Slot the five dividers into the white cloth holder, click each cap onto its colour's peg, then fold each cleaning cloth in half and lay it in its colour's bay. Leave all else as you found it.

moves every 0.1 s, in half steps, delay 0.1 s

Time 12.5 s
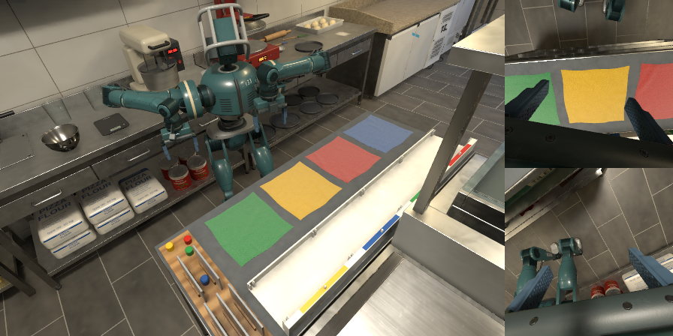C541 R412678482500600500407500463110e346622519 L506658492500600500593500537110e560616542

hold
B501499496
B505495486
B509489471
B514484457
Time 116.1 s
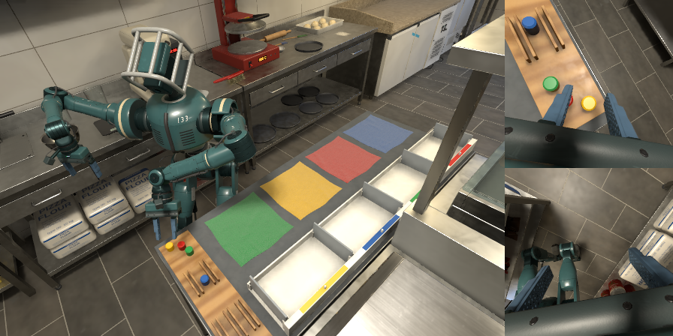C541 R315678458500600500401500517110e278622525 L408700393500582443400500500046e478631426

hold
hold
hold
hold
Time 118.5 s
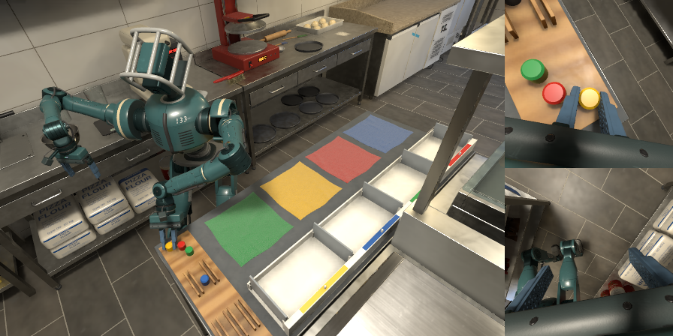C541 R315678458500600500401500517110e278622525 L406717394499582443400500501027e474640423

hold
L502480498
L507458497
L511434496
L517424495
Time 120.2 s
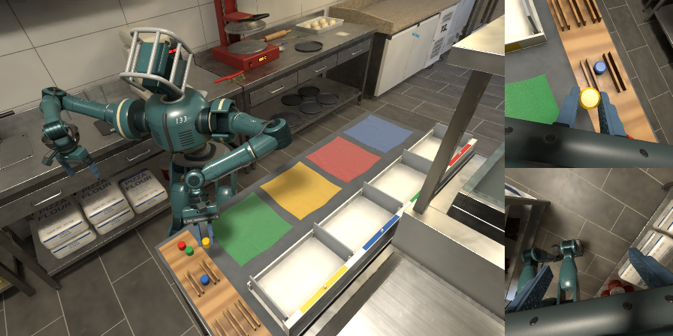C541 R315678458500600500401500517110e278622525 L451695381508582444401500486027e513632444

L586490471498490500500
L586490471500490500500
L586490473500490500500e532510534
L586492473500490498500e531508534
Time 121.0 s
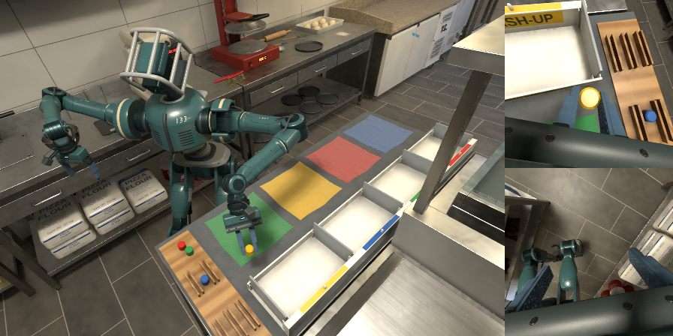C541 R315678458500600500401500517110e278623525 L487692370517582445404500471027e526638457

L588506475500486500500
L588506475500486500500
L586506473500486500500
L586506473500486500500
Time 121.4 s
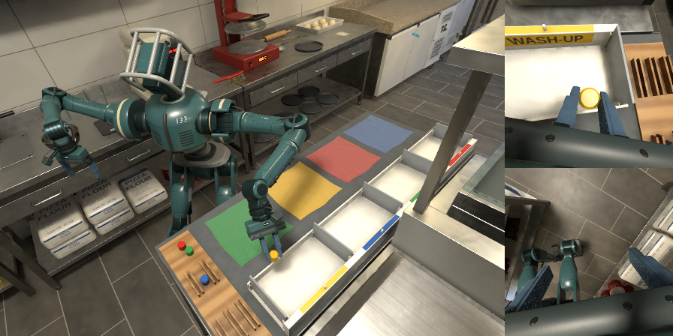C541 R315678458500600500401500517110e278623525 L506693365522582447407500462027e529641459

L588506475500486500500
L586508475498488500500e498498498
L581512470498490500500
L569514464498490498500
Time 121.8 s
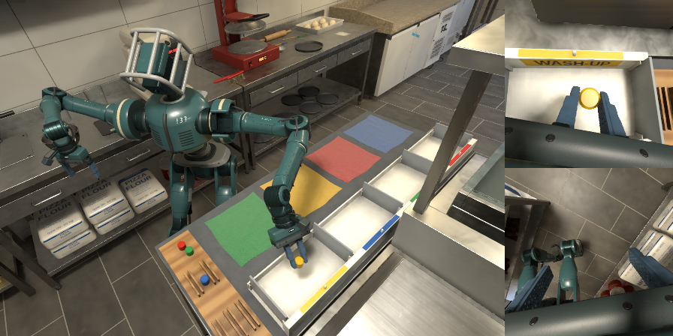C541 R315678458500600500401500517110e278623525 L524695359526582449411500454027e528641459

L549522464
L528524466500498500500
L512516480
hold
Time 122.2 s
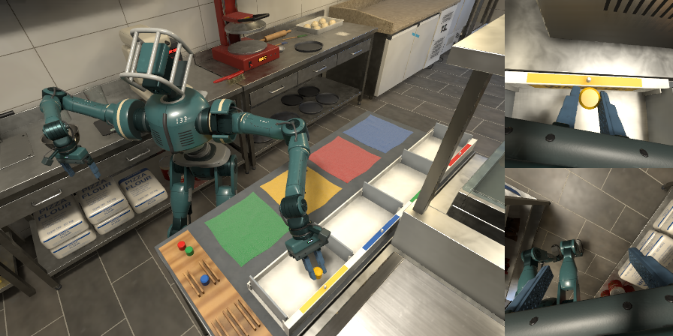C541 R315678458500600500401500517110e278623525 L533699352528582450413500451027e525642453

L500500500
hold
L502500498
L503500496
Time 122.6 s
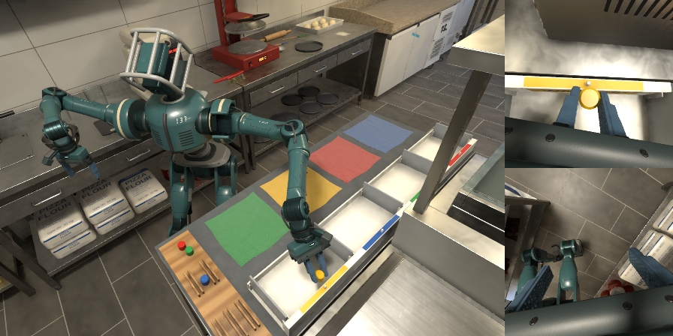C541 R315678458500600500401500517110e278623525 L533700352528582450413500451027e524642453

L505500493
L506500491
L506500489
L506500489
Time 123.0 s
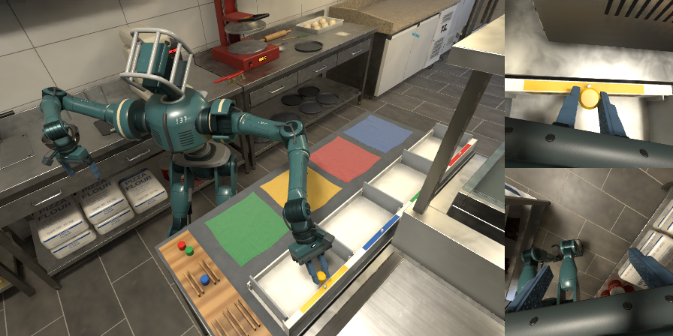C541 R315678458500600500401500517110e278623525 L534700351528582450413500451027e523642451

L506500491
L508500491
L506500491
L506500489
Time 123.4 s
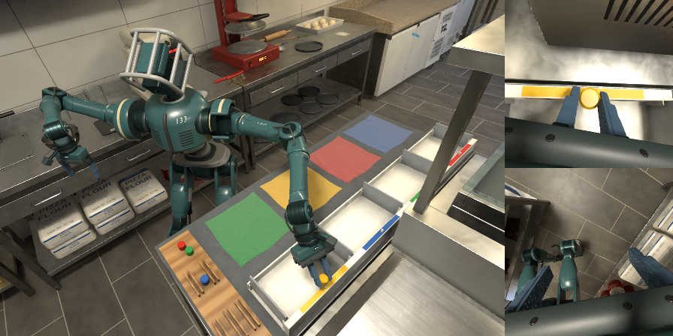C541 R315678458500600500401500517110e278623525 L536700349528582450413500451027e522642450

L506500489
L505502493
L503504496
L502506500
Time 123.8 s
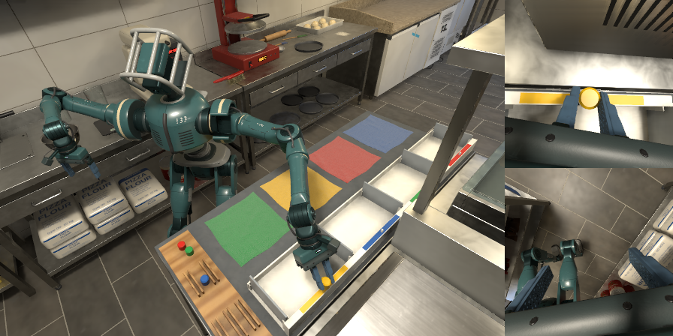C541 R315678458500600500401500517110e278623525 L537700347528582450413500451027e521643448

L500508500
L500508500
L500508500
L500508500
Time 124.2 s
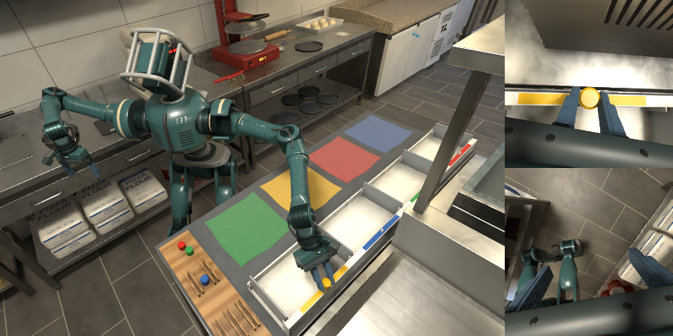C541 R315678458500600500401500517110e278623525 L537701347528582450413500451027e521643448

L500508500
L500506500
L500506500
L500508500
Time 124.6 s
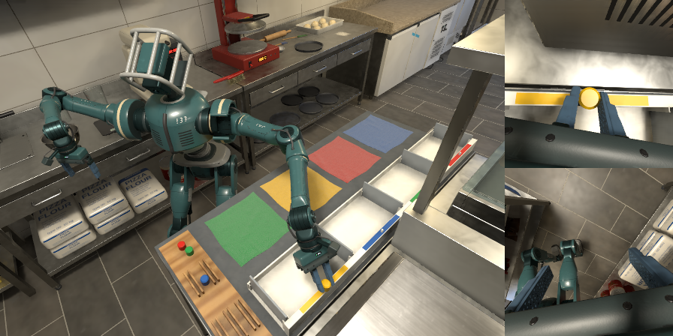C541 R315678458500600500401500517110e278623525 L537703347528582450413500451027e520644448

L500508500
L500506500
L500508500
hold
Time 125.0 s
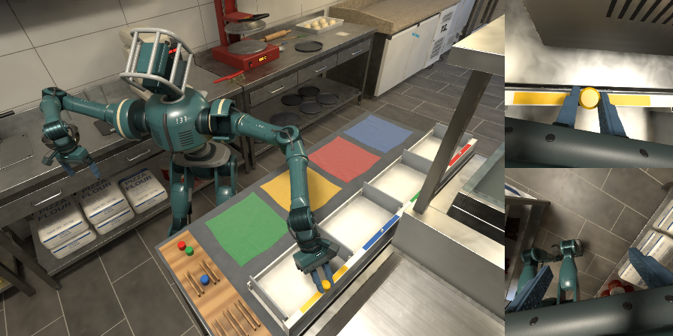C541 R315678458500600500401500517110e278623525 L537704347528582450413500451027e520644448

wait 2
L500512500
L500514500
L500518500
L502520500
L502522500
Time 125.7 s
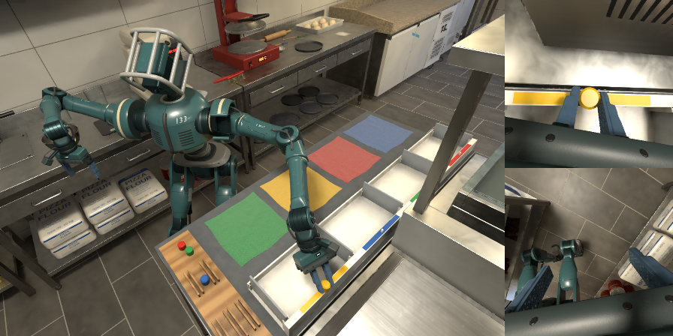C541 R315678459500600500401500517110e278623525 L537704347529581449413500451027e520645448

L502524500
L502528500
L502530500
hold
hold
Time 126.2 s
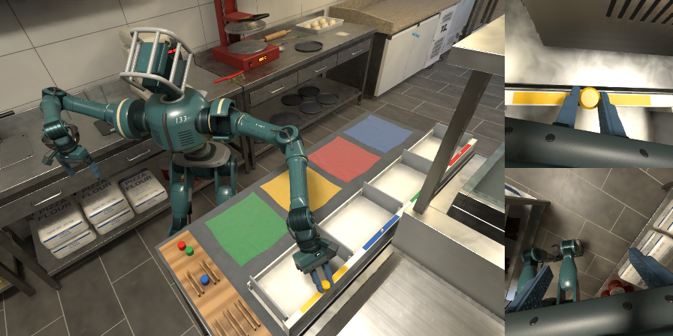C541 R315678459500600500401500517110e278623525 L537704347529581449413500451027e520645448

L502522500
L502516500
L502508500
L500502500
L500498500
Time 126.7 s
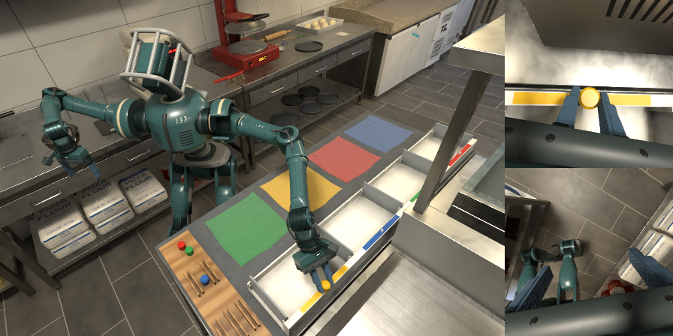C541 R315678459500600500402500517110e278623525 L537704347529581450413501451027e520644448

L500494500
hold
hold
L500496500500500502519
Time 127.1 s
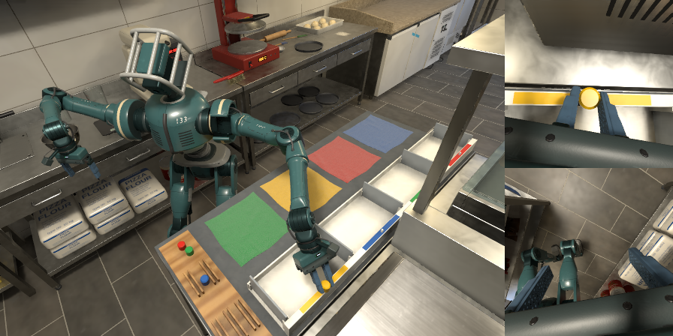C541 R315678458500600500402500517110e278623525 L537704347529582450413501451027e520644448

L500498500
hold
hold
hold
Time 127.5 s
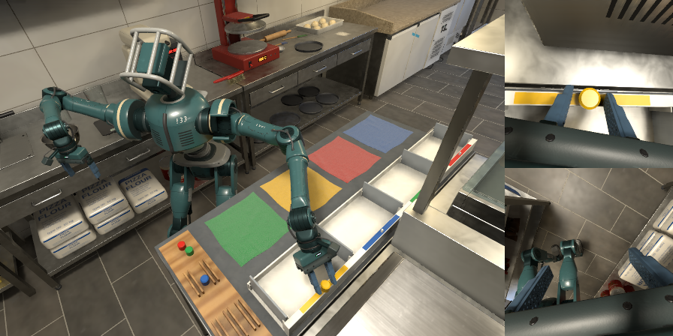C541 R315678458500600500401500517110e278622525 L537704347528582450413500451046e521644448

hold
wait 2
L497482508500502500500
L489464516500504500500
L476450522500508500500
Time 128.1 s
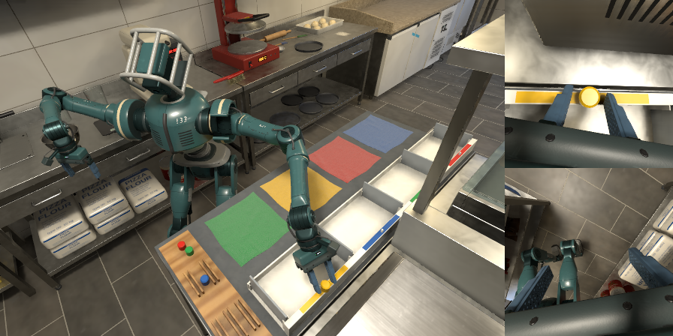C541 R315678458500600500401500517110e278623525 L536700348527582449412500452046e522643450

L462452522500514500500
L440468516500524500500e516484525
L425484511500530500500
L417496510500534500500
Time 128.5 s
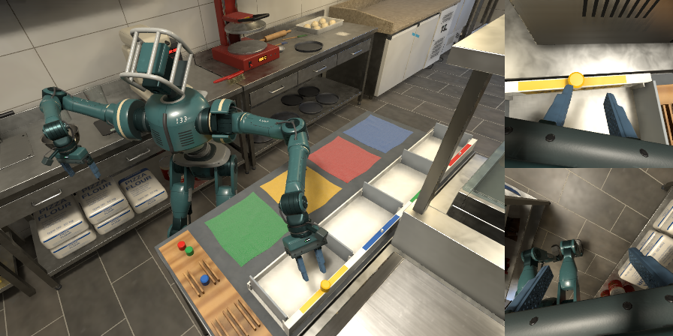C541 R315678458500600500401500517110e278622525 L525693352520582446406500466046e526640455

L413498507500536500500
L413498507500536500500
L413496509502534500500
L415498509502534500500
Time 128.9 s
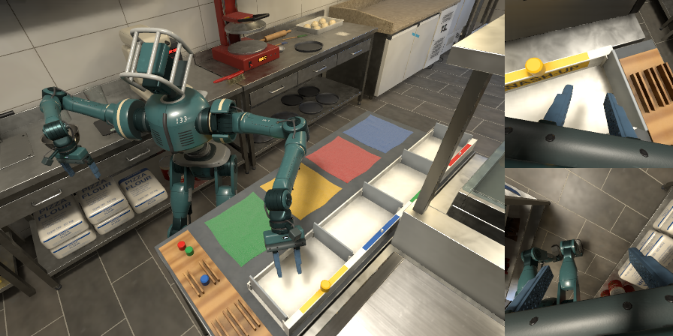C541 R315678458500600500401500517110e278622525 L507693353506582443400500491046e526640455

L415498509500534500500
L413498509500534500500e492492490
L413498509500534500500e488488488
L415498509500534500500
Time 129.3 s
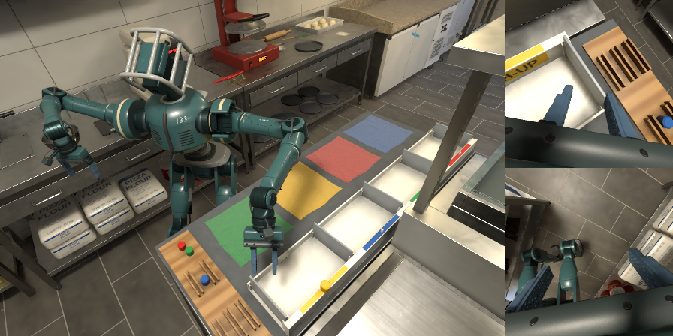C541 R315678458500600500401500517110e278622525 L489692355492582443401501515046e524639453

L415498511500534502500
L417502512500536502500
L421508512500536500500
L423516513500534500500
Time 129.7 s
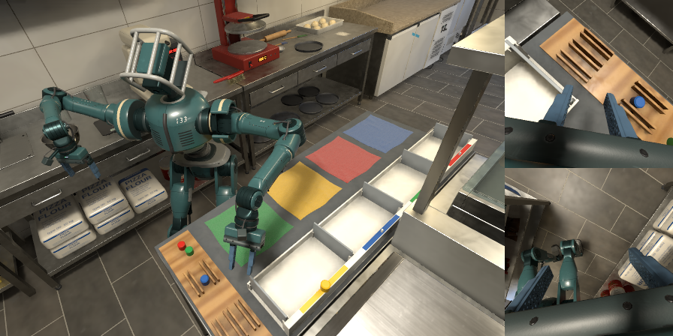C541 R315678458500600500401500517110e278623525 L471693357478582447408501540046e521639450

L425518513500534500500
L426520515502536500500
L428520516500536500500e478504476
L428522516500534500500e476504475
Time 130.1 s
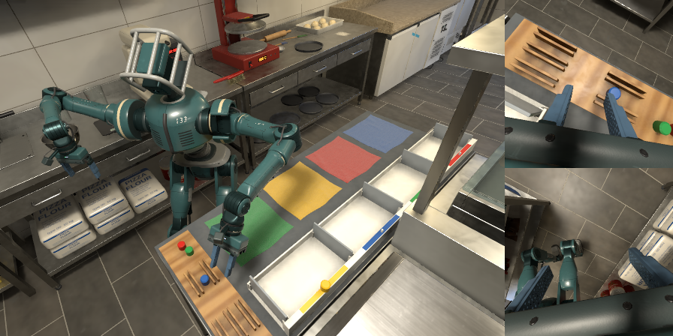C541 R315678458500600500401500517110e278622525 L456697359465582455421501561046e517640445

L430520514500532502500e474504475
L441516512500528502500e476506477
L455512510500522500500e481508482
L475506506500512500500
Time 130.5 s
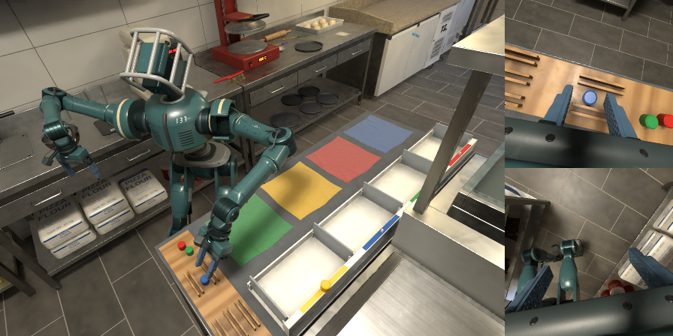C541 R315678458500600500401500517110e278623525 L443700362457582462435501576046e512642440

hold
hold
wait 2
L500510500
L500520500
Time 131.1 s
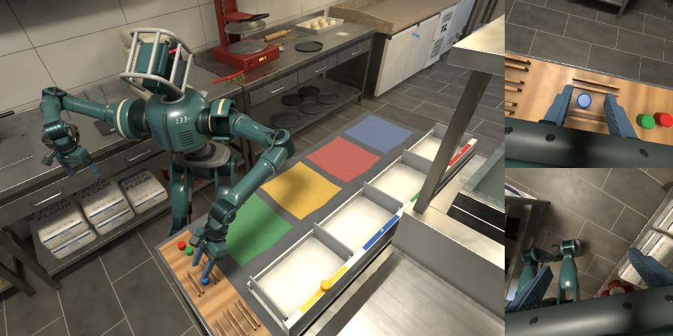C541 R315678458500600500401500517110e278623525 L442700362456582463436500577046e512642440

L498530500
L498534498
L500538498
L500538500
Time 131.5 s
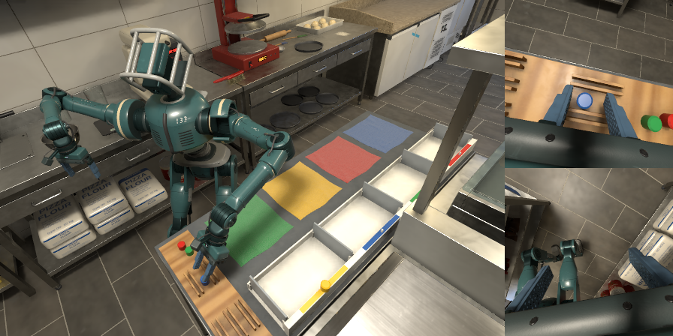C541 R315678458500600500401500517110e278623525 L442707362456582463436500577046e511645439

L500538500
L500536500
L500530500
L500524500
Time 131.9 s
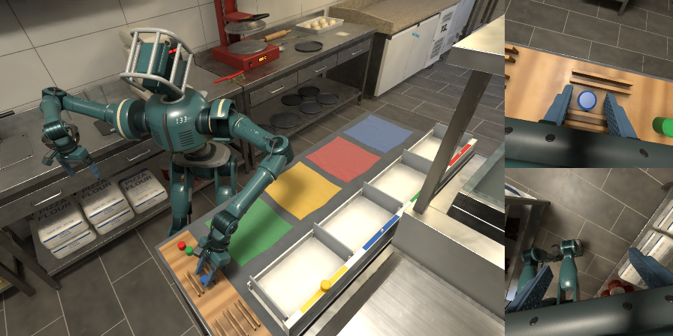C541 R315678458500600500401500517110e278623525 L442715362456582463436500577046e510648438

hold
hold
hold
L500500500500500500460
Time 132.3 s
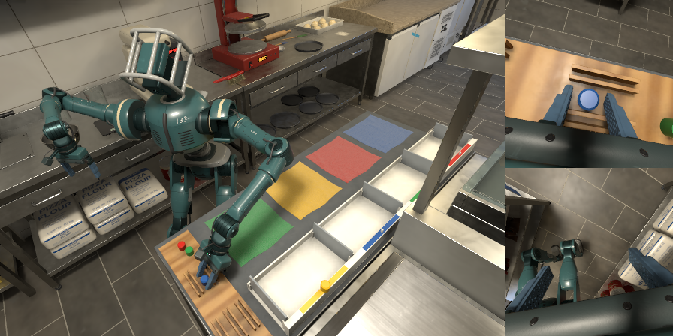C541 R315678458500600500401500517110e278623525 L442717362456582463436500577046e510649438

L500500500500500500460
L500500500500500500460
L500500500500500500464
hold
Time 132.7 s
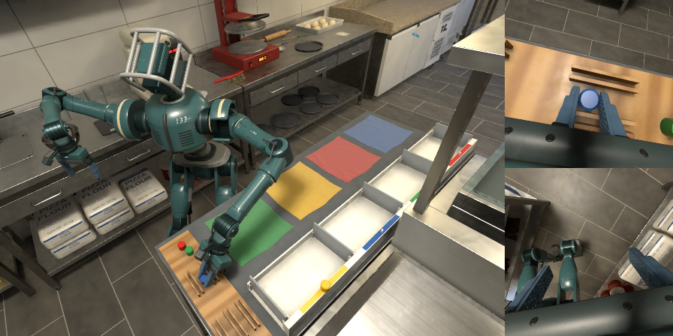C541 R315678458500600500401500517110e278623525 L442717362456582463436500577027e510649438

hold
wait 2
L500480500
L500456500500498500500
L500430500500496500500
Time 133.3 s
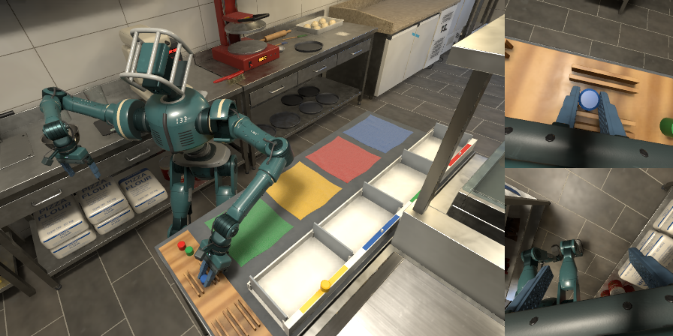C541 R315678458500600500401500517110e278623525 L442714362456582463436500577027e511647438

L502418500500496500500
L513420504500492500500e512460514
L529434509502488500500e522466524
L553460520500478500500
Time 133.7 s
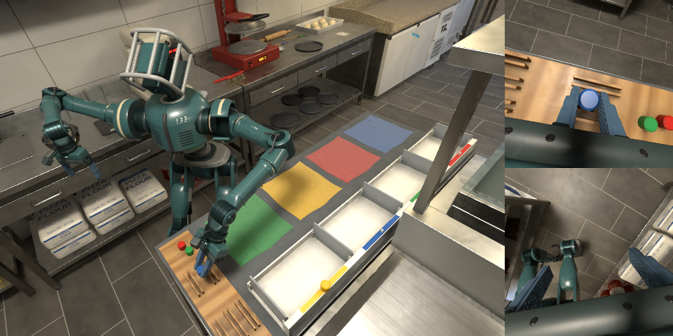C541 R315678458500600500401500517110e278622525 L444698362458582461432500574027e514640442

L572480527500470500500
L585490534500466500500
L587492534502466500500
L589496534502464500500
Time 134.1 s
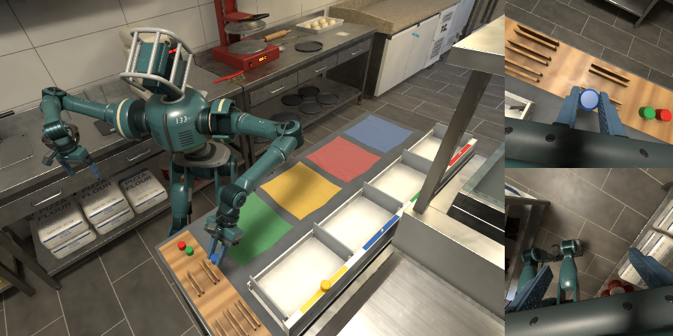C541 R315678458500600500401500517110e278623525 L459694368467582453418500558027e525640454

L589494534500464498500
L589494534500466498500
L587494536500466500500
L589494536500466500500
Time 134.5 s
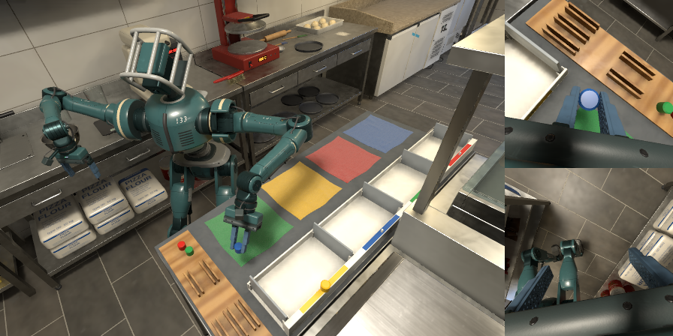C541 R315678458500600500401500517110e278623525 L477693376480582446407500536027e533645468

L589494536500466500500
L589494534500464500500
L589492534500464498500
L589492534500466498500
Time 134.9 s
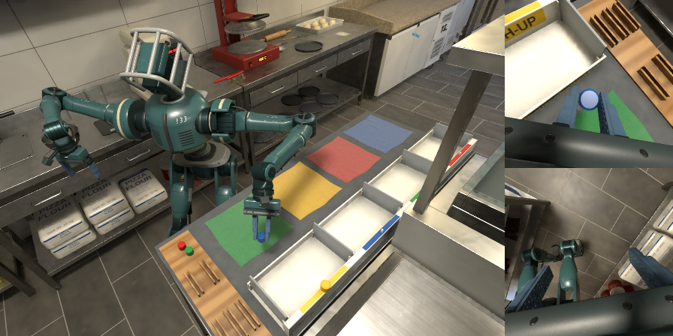C541 R315678458500600500401500517110e278623525 L496691384494582443401500511027e538651481

L589496534500466500500
L592498529500468500500e506530548
L593500523502472500500e505528541
L594502517500474500500e502526535
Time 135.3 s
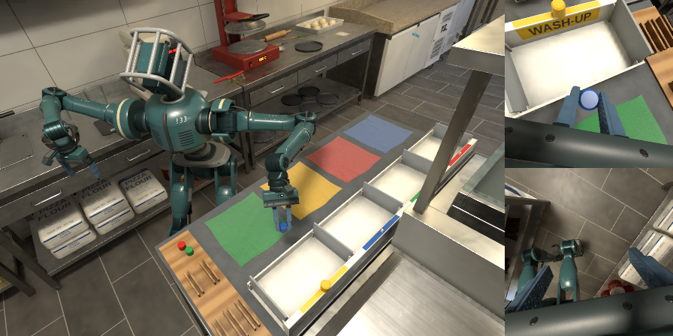C541 R315678458500600500401500517110e278623525 L515690391507582443401500487027e540657491

L595504515500474498500e501520529
L595504515500474498500
L595502515500474500500
L594504517500474500500
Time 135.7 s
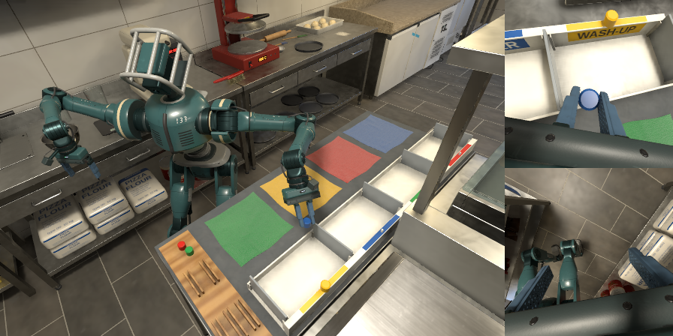C541 R315678458500600500401500517110e278623525 L534691394518582445405500469027e540660497

L594502517500472500500
L594502517500472498500e499508506
L594502517500474500500e499506504
L595504515500474500500e500504502
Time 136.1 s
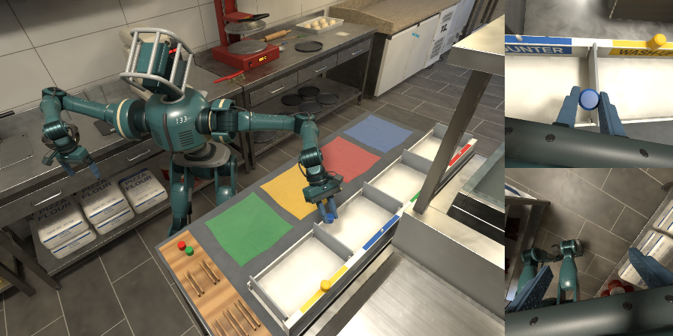C541 R315678458500600500401500517110e278623525 L554692398528582450413500451027e540662499

L594504517500474500500e500498498
L593502515500474498500e499500492
L591504512500476498500e500494490
L584516499498480498500
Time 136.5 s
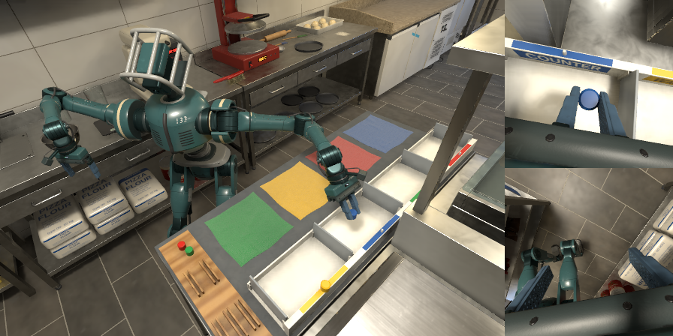C541 R315678458500600500401500517110e278622525 L574693402536582456423500436027e540661497

L572528484498486500500
L551532475
L533528473500498500500
L516516480
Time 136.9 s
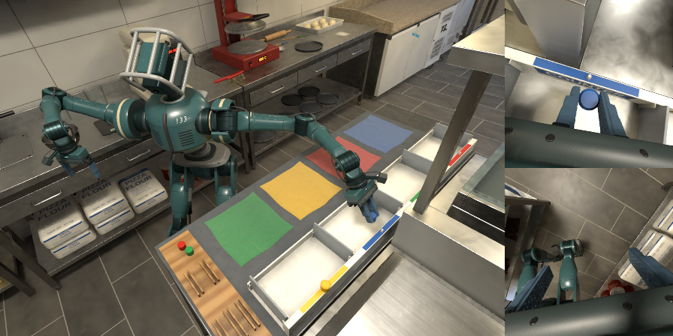C541 R315678458500600500401500517110e278622525 L587698399540582459429500430027e540657491

hold
hold
hold
L500500498
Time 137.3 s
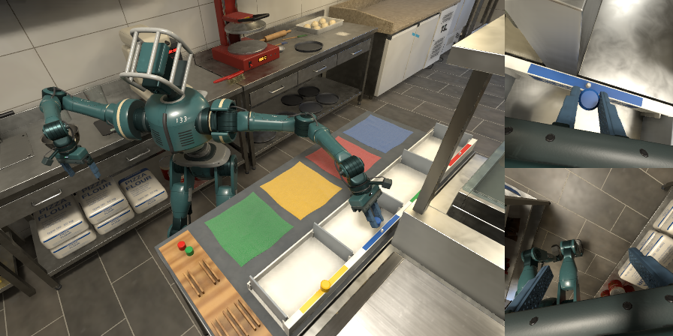C541 R315678458500600500401500517110e278622525 L588699397540582459429500430027e540656490

L505500495
L507500493
L510500492
L508500491
